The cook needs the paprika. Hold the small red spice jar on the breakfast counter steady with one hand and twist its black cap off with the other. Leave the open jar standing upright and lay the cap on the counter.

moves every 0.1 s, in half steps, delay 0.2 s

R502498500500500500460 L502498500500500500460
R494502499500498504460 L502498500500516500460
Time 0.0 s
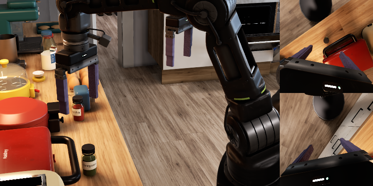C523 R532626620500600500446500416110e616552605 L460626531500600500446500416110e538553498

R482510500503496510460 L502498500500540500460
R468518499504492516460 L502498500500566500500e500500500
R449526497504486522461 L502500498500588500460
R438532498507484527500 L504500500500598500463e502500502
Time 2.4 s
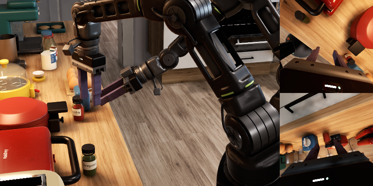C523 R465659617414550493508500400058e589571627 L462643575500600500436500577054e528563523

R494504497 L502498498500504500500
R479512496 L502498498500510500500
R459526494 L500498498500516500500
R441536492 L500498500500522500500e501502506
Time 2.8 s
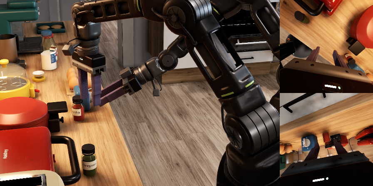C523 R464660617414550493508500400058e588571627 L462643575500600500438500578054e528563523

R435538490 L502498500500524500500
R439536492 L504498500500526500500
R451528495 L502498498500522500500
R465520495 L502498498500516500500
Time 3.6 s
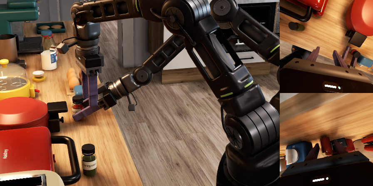C523 R443673615414550493508500400058e569586625 L462643575500600500462500592054e528563522

R502498498500500500460
R502498498500500500460
hold
R502498500500500500460
R502498500500500500460
R502498500500500500460
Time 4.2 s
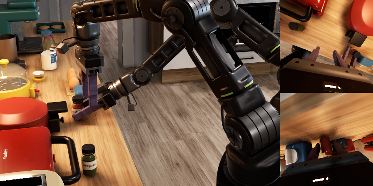C523 R443673615414550493508500400047e569586625 L462643575500600500462500592054e527563522

hold
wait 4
L504498498
R504496500 L506498497
hold
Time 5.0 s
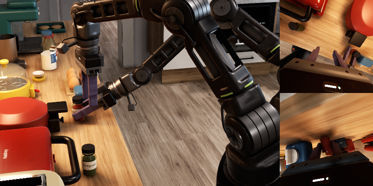C523 R443673615414550493508500400040e569586625 L462643575500600500462500592054e527563522

hold
L502498500
hold
R505492491 L502502504500504500500
R514486482 L503506512500510500500
R529484469500496500500 L506512521500516500500
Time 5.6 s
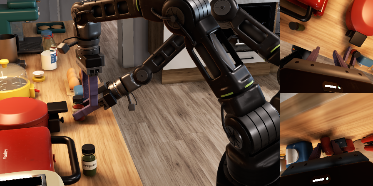C523 R444673615414550493508500400040e569586625 L462643575500600500462500592054e528563522

R541488450500490500500 L509516529500522502500
R552494436500488500500 L512518535500528502500
R559496428500486502500 L514520539500530500500
R555500432500486500500 L514518539502530500500
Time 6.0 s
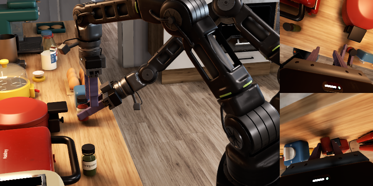C523 R449670608414550490511500401040e572581623 L463646580500600500473500596054e527565525

R545506445500488500500 L512516539502530500500
R532510459500492500500 L509512531500524500500
R520512476 L506506521500516502500
R513508487 L505502512502508500500
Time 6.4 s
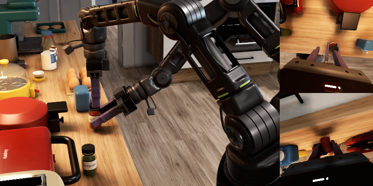C523 R461670594415550482521500402040e576576622 L466650588500600500497500600054e525568530

L504498502502504500500
L502498498
hold
hold
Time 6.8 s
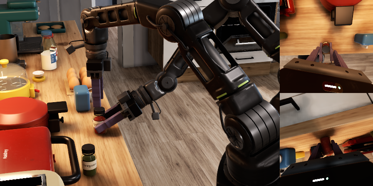C523 R464672591416550481522500402040e576576621 L467651592500600500505500600054e525569531

L502506500
L504514500
L504522498
L504528498
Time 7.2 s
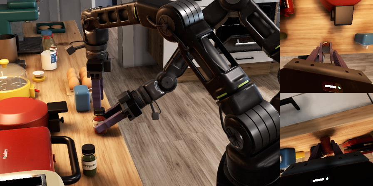C523 R464672591416550481522500402040e576576621 L467653592500600500505500600054e525569531

L502526498
L502522498
L502514500
hold
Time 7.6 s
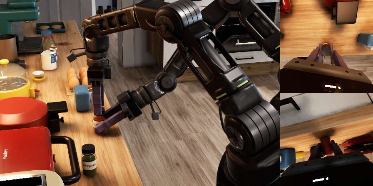C523 R463672591416550481522500402040e576576621 L467658592500600500505500600054e524570532

hold
L502498498500500500460
L502498498500500500460
L502498500500500500460
L502498500
L502498500500500500460
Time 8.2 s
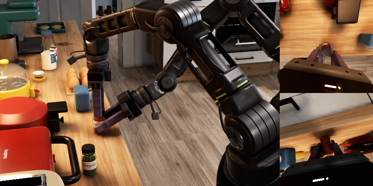C523 R463672591416550481522500402040e576576621 L467660592500600500505500600054e524571532

L502498498500500500460
hold
hold
hold
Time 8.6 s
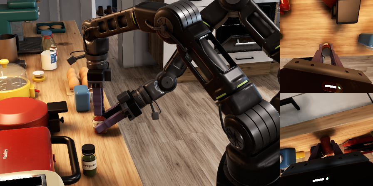C523 R463672591416550481522500402040e576576621 L467660591500600500505500600034e524571532

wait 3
L502498500500476502500
L502498500500450502500
L502498502500424500500e514504519
L502498502500404500500
L502496502500396500500
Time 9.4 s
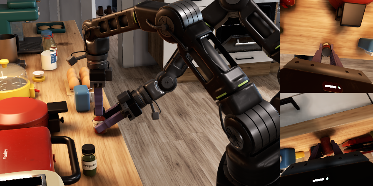C523 R464672591416550480523500403040e576576622 L467660591500600500487500599034e524570532

L502498500500394500500
L502498500500396502500
L502498500500396502500e518504522
L502498502500394500500
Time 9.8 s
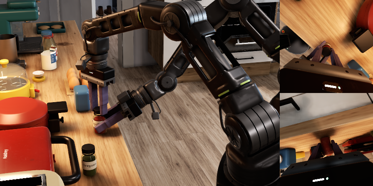C523 R464673591416550481522499402040e576576622 L467660591500600500422501563034e528571536

R502498498 L502498502500394500500
L502496500500396500500
L502496500500396500500e519508524
L502498500500394500500
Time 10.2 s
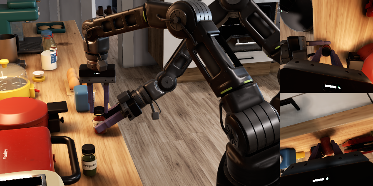C523 R463673591416550481522499402040e576576622 L467660591500600500401500487034e532571540

L500498502500394502500
L500498500500396502500
L502496500502396500500
L502496500502396500500e515516525
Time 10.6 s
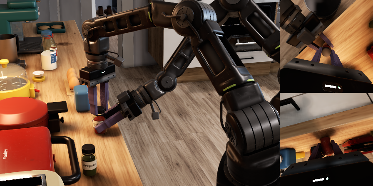C523 R463673591416550481522499402040e576576622 L467659591500600499441500419034e535573545

L502498500500396500500
L500496502500394500500
L500496500500394500500e503508510
L500498500500396502500
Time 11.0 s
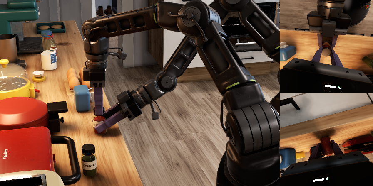C523 R464673591416550481522499402040e576576621 L467659591500600500517500401034e539575549

L502498500502396502500e500502502
L502498500502396500500e495498494
L500496500502396500500
L500496500500396500500e496502498
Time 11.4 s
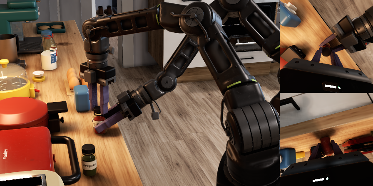C523 R463672591416550481522499402040e576576621 L467659592500600499577500436034e540576551

L502498500500400500500
L502498498502418502500
L502496500500442502500
L502492500500470500500
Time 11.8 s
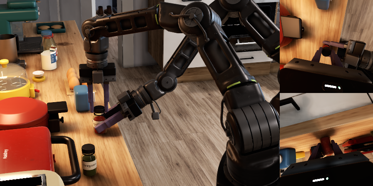C523 R463672591416550481522499402040e576576621 L467659592500600500598500520034e540577551

L502490500
L502486498
L502484498500500500500e493494493
L502488498e491496493
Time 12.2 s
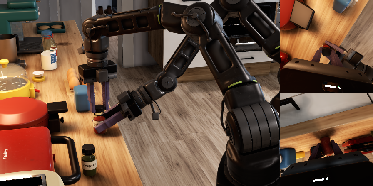C523 R464672591416550481522500402040e576576621 L467658592500600500589500546034e541577552

hold
hold
hold
R502498500500500500526 L503496490
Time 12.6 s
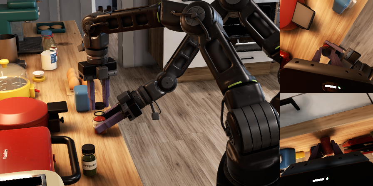C523 R464673591416550481522500402040e576576621 L467656592500600500589500546034e541576551

L504492479
L507490467
L510492455
L512496442
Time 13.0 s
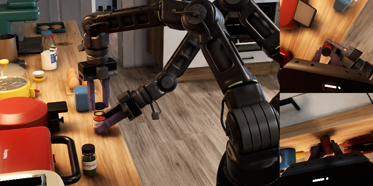C523 R464673591416550481522500402041e576576621 L468655589500600500589500546034e542574550

L514502436
R512492501 L514518438
R524484504 L513536446
R541476508 L509552467
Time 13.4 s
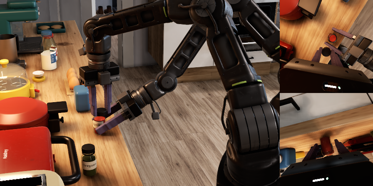C523 R464672591416550481522500402066e576576621 L470655576500600500589500546034e546568545

R555468511500500500540 L505562485
R568460513500500500540 L501560494
R572456515500500500540 L502552498
R568458513500500500540 L502540500
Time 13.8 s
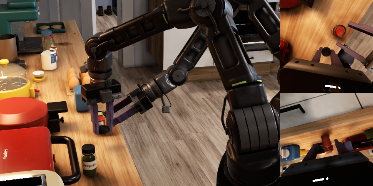C523 R474666593416550481522500402066e584570622 L471668570500600500589500546034e546567544

R561464510500500500533 L502528500
R545474508 L502522498
R531482505 L500516498500500500520
R516490502 L500508498
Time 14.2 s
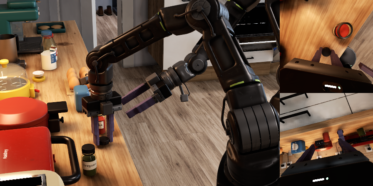C523 R487659596415550482521500402095e600562621 L471676570500600500589500546034e543570546

hold
hold
L502498500
hold
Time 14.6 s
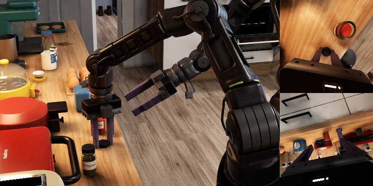C523 R491656597415550482521500402110e605560620 L471678570500600499589500546035e543571547

hold
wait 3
L502484498
L502468496
L504448496
